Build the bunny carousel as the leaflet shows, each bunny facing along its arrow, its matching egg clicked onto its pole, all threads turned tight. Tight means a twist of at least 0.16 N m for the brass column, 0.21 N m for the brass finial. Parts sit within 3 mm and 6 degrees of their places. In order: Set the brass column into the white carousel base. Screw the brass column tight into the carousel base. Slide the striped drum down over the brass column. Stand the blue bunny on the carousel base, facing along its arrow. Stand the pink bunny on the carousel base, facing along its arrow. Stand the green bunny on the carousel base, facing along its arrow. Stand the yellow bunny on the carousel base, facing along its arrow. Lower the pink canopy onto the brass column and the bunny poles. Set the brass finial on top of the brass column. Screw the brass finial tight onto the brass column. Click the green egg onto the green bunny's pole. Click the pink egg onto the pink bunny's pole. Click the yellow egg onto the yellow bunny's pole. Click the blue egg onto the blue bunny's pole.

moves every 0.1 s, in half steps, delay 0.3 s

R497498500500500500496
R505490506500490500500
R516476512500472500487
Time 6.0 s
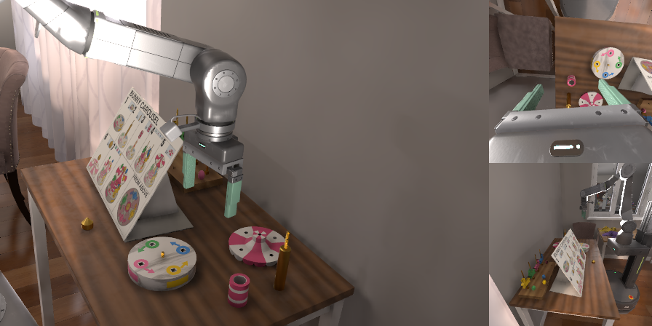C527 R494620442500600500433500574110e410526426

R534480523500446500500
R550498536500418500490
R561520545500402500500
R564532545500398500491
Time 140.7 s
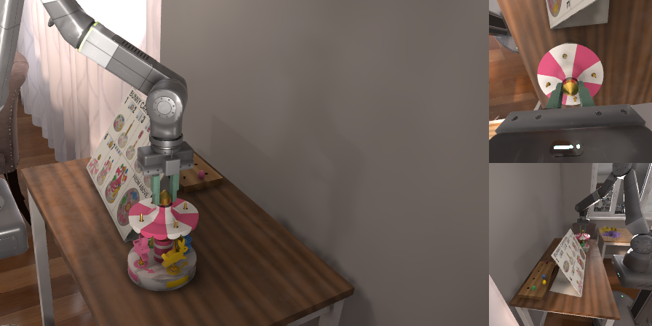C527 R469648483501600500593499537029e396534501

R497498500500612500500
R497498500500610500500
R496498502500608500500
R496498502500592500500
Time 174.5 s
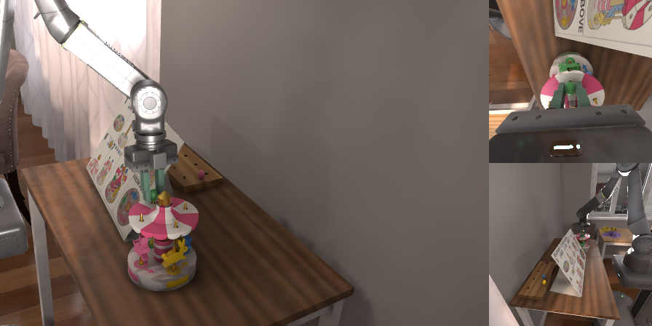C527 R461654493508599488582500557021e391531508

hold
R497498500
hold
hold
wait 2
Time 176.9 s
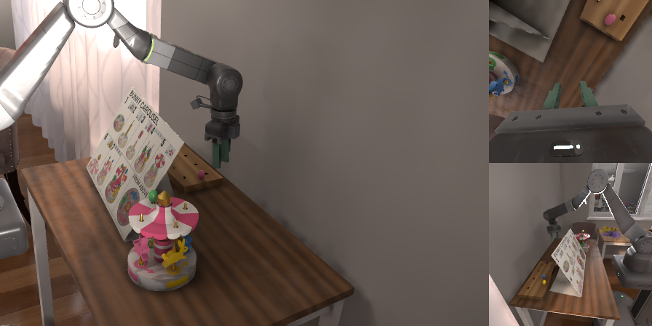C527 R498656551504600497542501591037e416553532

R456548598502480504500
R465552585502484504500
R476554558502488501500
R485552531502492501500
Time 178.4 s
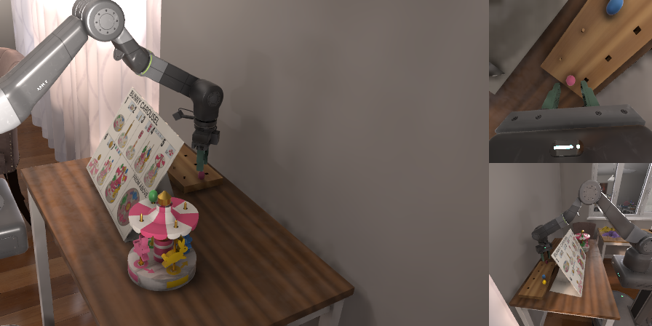C527 R485679586500600500518500598040e416566555

hold
R498516499
R498530499
R497536497
R497530500
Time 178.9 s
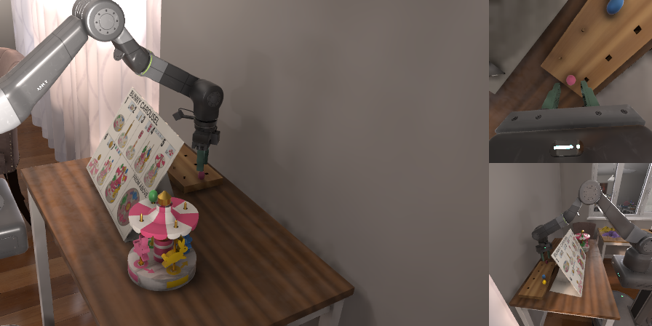C527 R485679586500600500519500598040e416566554

R497522500
R498514499
hold
R498500499
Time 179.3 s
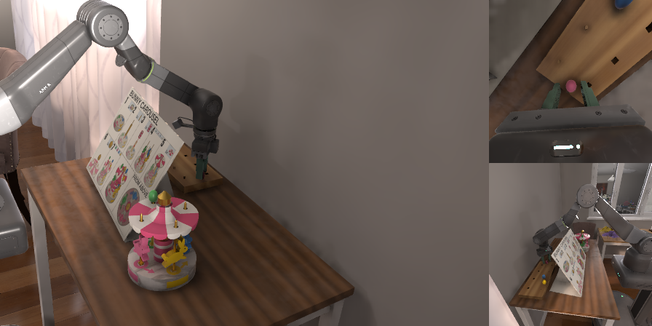C527 R484686586500600500519500598040e418569556

hold
hold
R498498499501500498460
hold
hold
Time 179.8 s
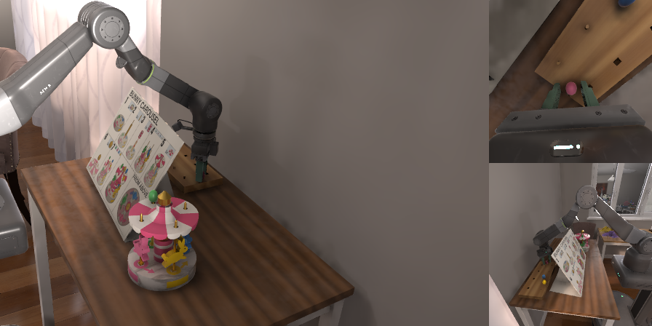C527 R484688586500600500519500598040e419570557

hold
hold
hold
hold
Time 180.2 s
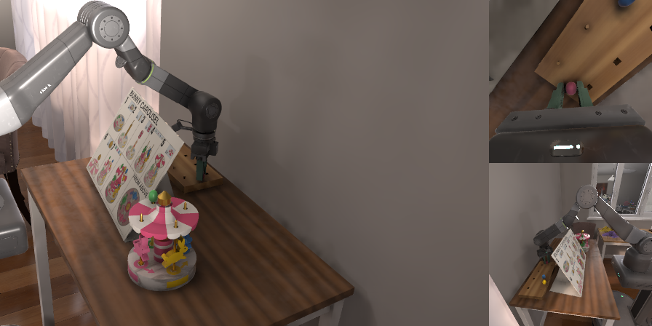C527 R484688586500600500519500598021e419570556

hold
R501472496
R503442490500498500500
R511420465500494500500
R518416437499490502500
R524424414500486500500
R529438400500482500500
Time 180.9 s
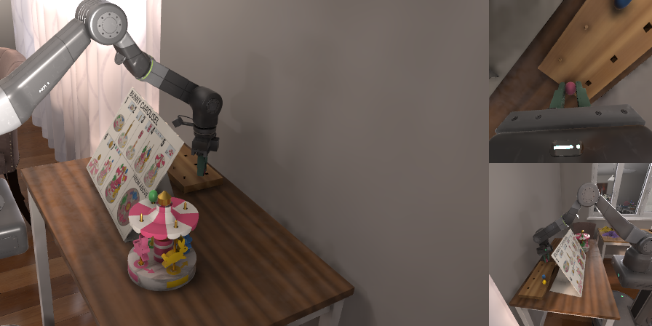C527 R485682585501600500518499598020e417567555

R533448393498480499500
R534456391497480500500
R530460390500480500500
R528460389500480500500
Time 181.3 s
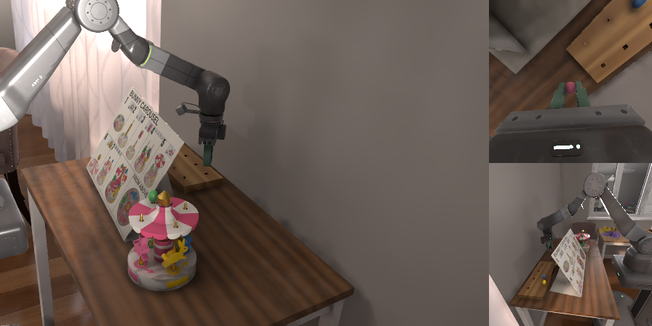C527 R490666568500600501508499600020e416557543

R519458387498480499500
R508460385498480499500
R490458386500478500500
R474456389499478502500
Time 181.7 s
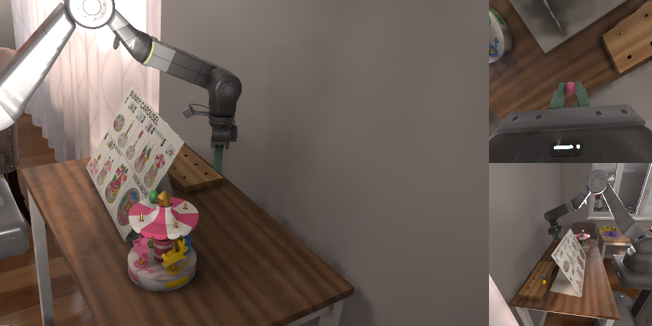C527 R497657545500600501493499600020e417553530

R458456396498478499500
R444458401498478499500
R431458408499480502500
R423460414499480502500
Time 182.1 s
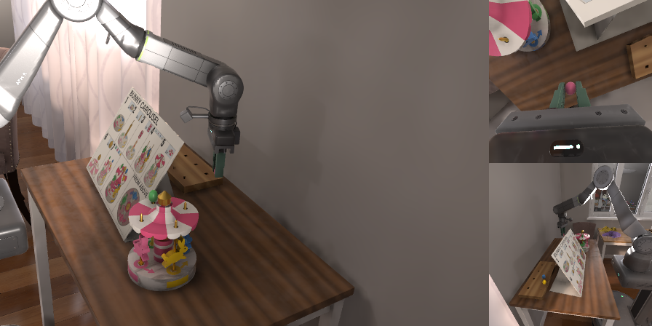C527 R496648520500600501477500597020e414546517

R417464418500480500500
R415466418500480500500
R413474419499480502500
R416488422499480502500
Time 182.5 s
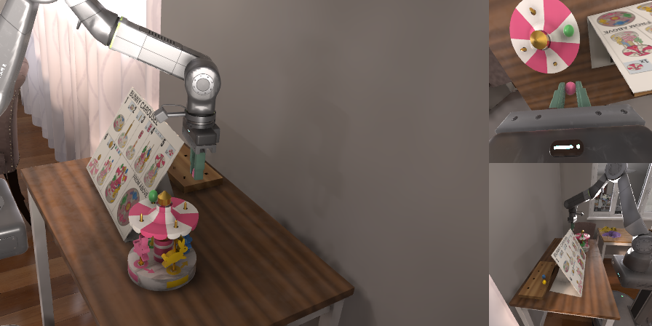C527 R483640500501600500461500592020e401537507

R429514432499484502500
R445536447497488500500
R467544471
R488542490500498500500
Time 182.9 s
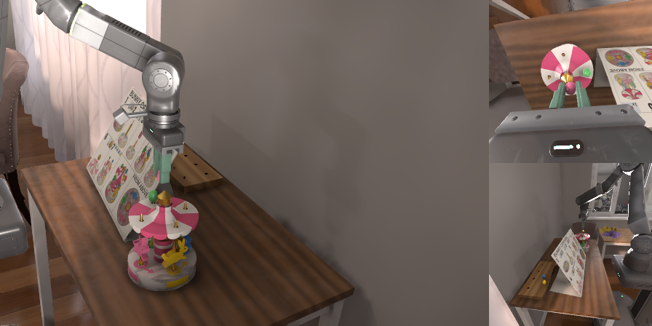C527 R465635482501600501448500585020e386530501

R497532500
R499520502
R499508502
hold
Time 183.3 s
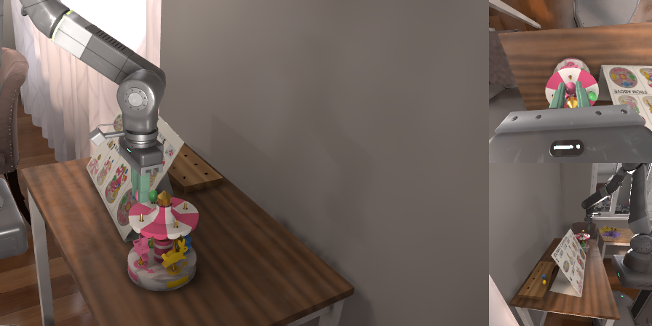C527 R457643474500600500443500582020e386529498

hold
hold
hold
R497500503
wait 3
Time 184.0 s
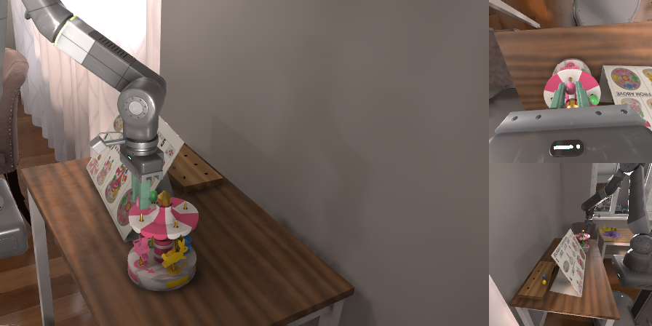C527 R457646474500600500443500582020e388530498

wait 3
R497502500
R497506500
R497512500
R497518500
R499522502
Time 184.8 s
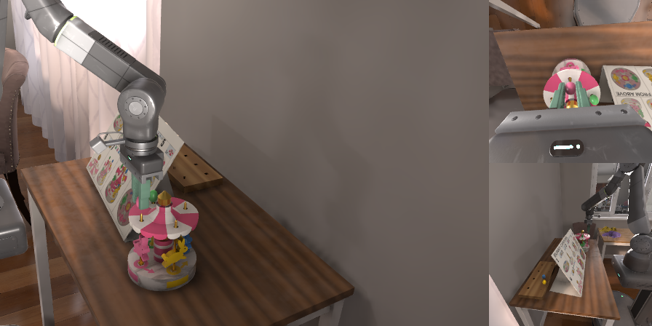C527 R457646475500600500443500582020e388530498

R499522502
R499518502
R497514500
R497508500
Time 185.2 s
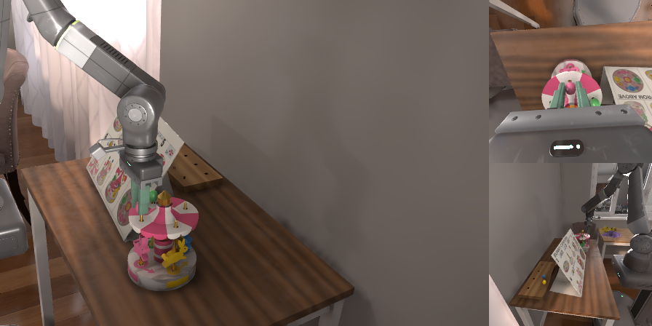C527 R457650475500600500443500582020e390531497

hold
hold
R499504502
R500508500
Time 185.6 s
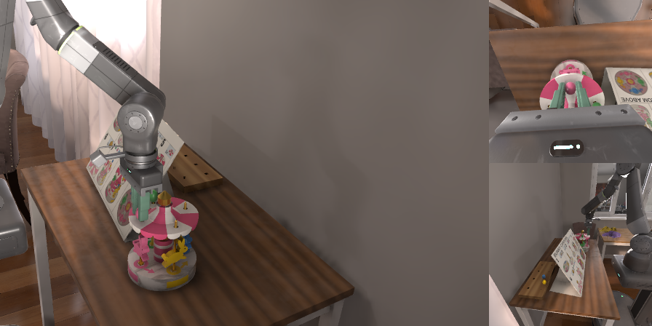C527 R457654475500600500443500582020e392532497

hold
R497508500
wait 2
R499498502
R499490502
R499484502
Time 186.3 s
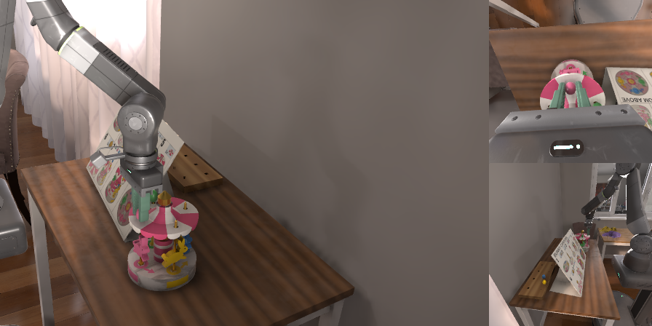C527 R457654474501600500443500582020e393532497

R497484500
hold
hold
hold
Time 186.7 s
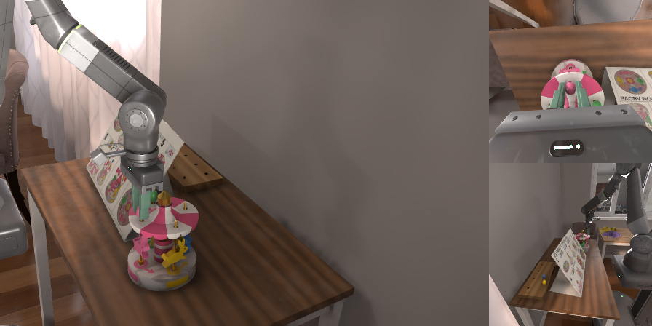C527 R457652474500600500443500582020e392532497

R499504502
R499510502
R497510500
R497506500
hold
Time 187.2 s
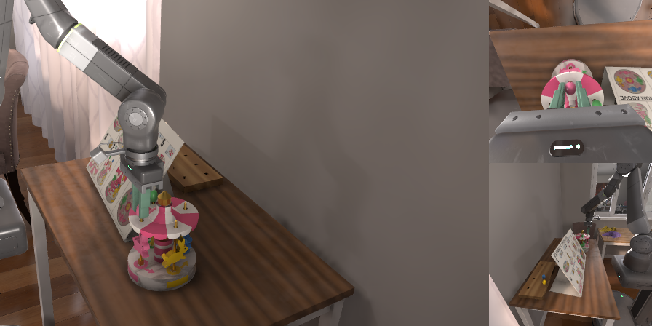C527 R457652474500600500443500582020e392532497

R497500503
hold
hold
R497498500500500500514
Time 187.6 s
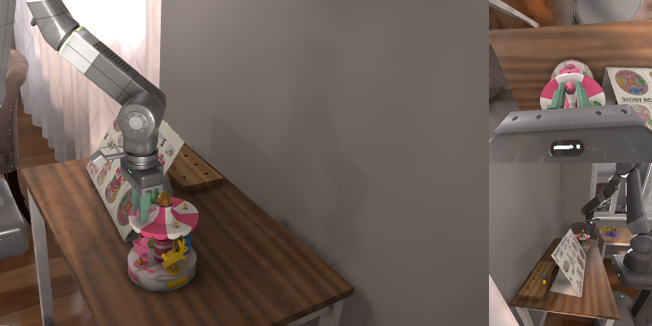C527 R457654474500600500443500582020e393532497

hold
hold
hold
hold
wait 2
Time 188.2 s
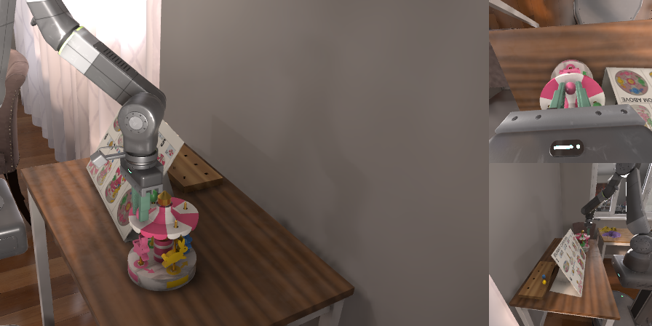C527 R457654474500600500443500582020e393532497

hold
R499474502
R499444502
R496416505500498500500
R496402515500494500500
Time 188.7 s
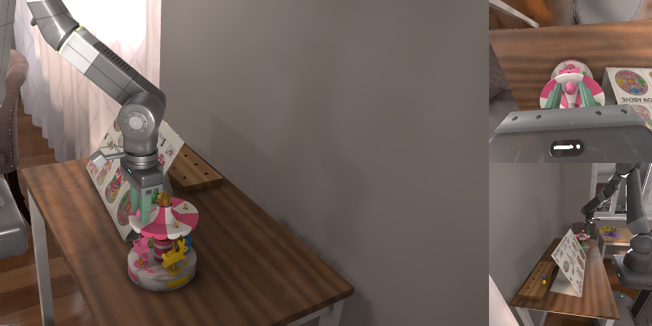C527 R457653474500600500443500582034e393532497

R496400540501482498500
R495410570503468497500
R493434597503456497500
R492458615503448497500
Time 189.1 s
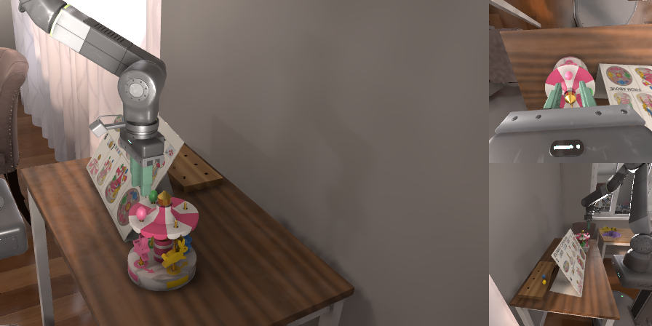C527 R457635477501600500440500580034e383528499

R493478623504444498500
R492490625507444498503
R490496626507444498500
R490498626507444498500
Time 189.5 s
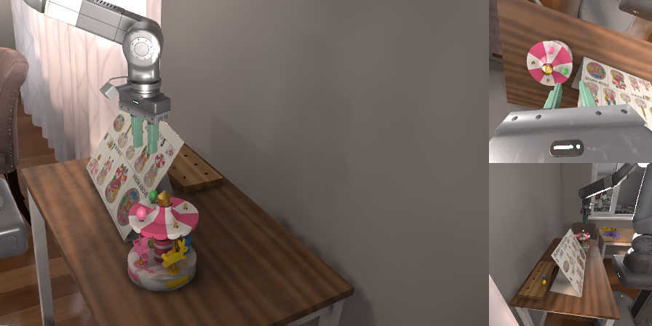C527 R456622498502600503417501555034e371525504

R490498626506442499500
R490500626507442501500
R490500626507444501500
R490498626507444501500
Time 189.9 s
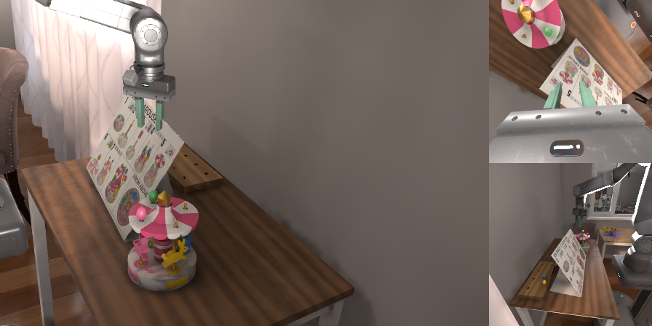C527 R454621525501600507401500517037e369525509

R490498626507442501500
R490500626506442502500
R489500625507444503500
R489500625507444503500
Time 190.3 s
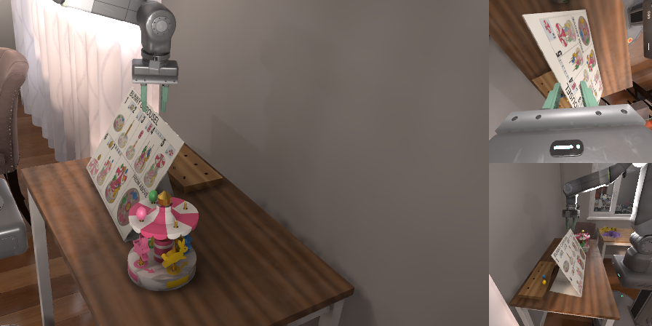C527 R452621552497599511403500474037e373526516

R489498622505444504500
R489500622505444504503
R489506622506444505500
R490514618506444505500
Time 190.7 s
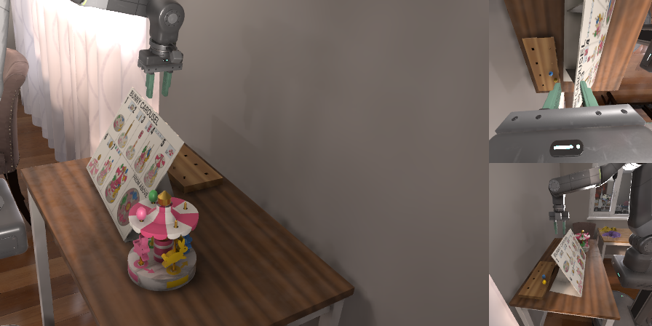C527 R450620579490599512423499436037e379530527

R490530608503450505500
R490546592502456504500
R493568566503468503500
R496582543503480503500
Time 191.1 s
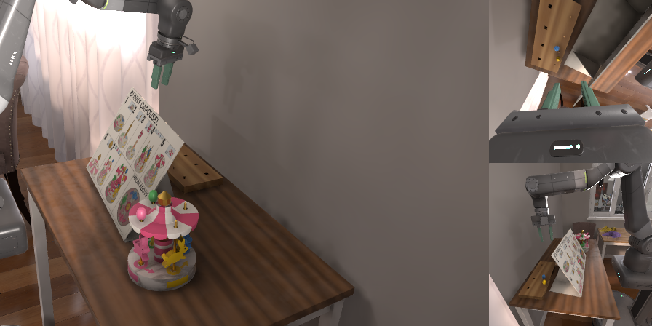C527 R448622605482598508456499410040e386539544

R498592519502490501500
R499598504
R500598497
R501598496
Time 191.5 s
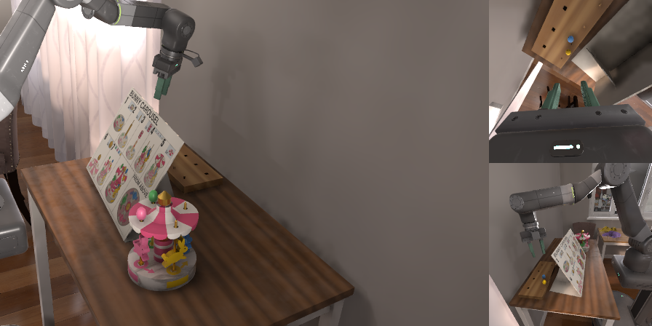C527 R447638619478597505476499403040e392549558

R500598497
R500596497
R500582497
R498564496
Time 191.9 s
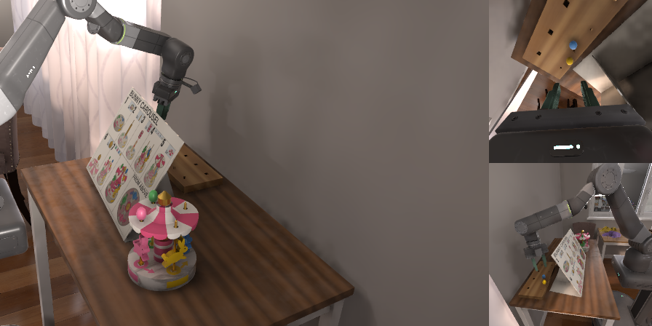C527 R447660619478597505477499403040e397556563

R498542499
R498524499
R500508497
R500500497
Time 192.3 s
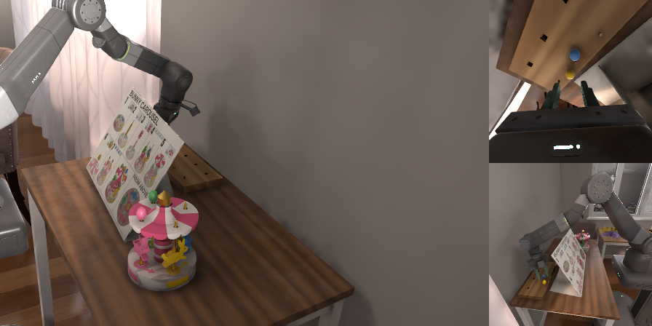C527 R447677619478597505477499403040e401564568

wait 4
R499498494
hold
hold
hold
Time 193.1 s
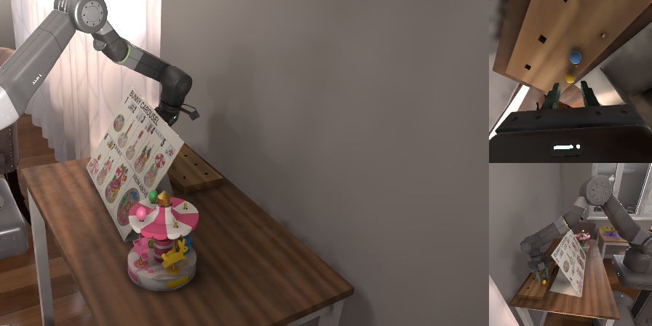C527 R447679619478597505477499403040e402566569

R500514497
R501530496
R501536496
R500530497
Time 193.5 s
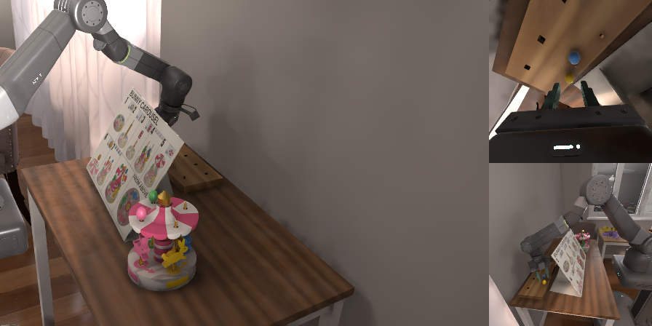C527 R447679619478597505477499403040e402565569

R498520499
R498514499
hold
hold
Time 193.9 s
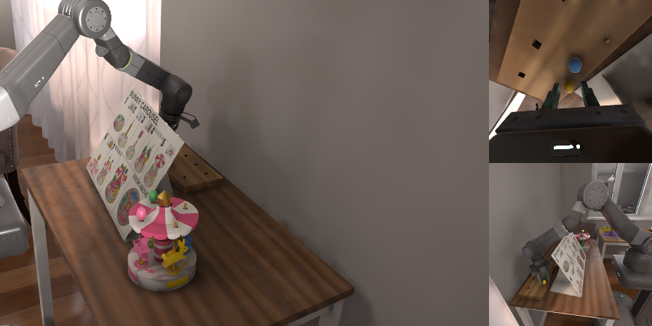C527 R447686618478597505477499403040e404569571

hold
R500498497501500498460
hold
R498498499500500500500
hold
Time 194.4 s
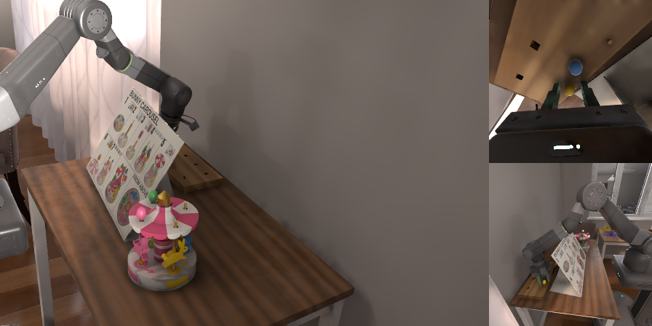C527 R447688618478597505477499403040e404570572

hold
hold
hold
hold
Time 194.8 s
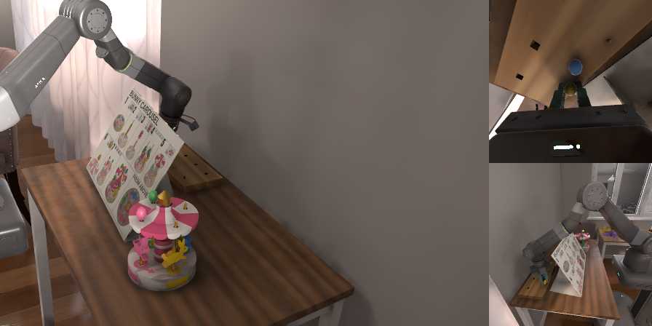C527 R447688618478597505477500403020e404570572

R500472497
R500440497
R500410497
R500392497
R505384491
R513386477500502500500
R531402456500506500500
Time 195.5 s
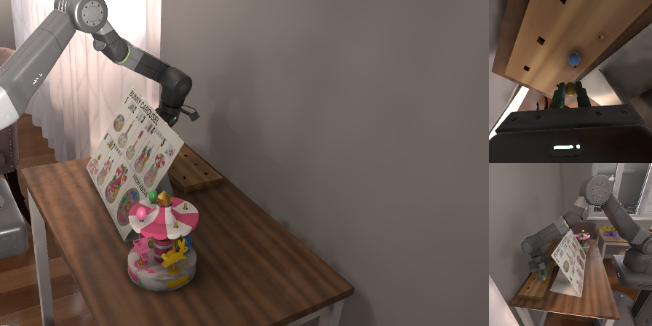C527 R447677618478597505476500403020e401564568

R547420435500510500500
R560442417499514502500
R564460408499514502500
R567476405500514500500
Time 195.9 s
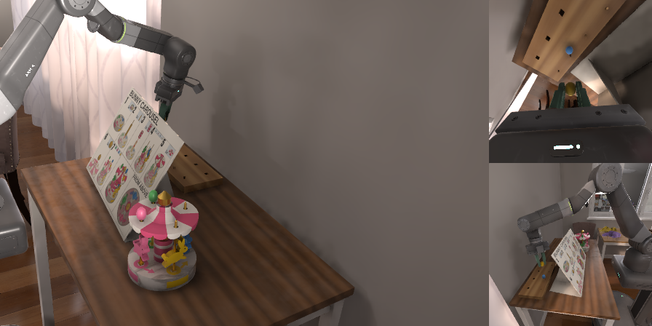C527 R450653614479598506474500403020e397553559

R567484405500514500500
R568488403500514500500
R570490405500514500500
R567490402498516499500
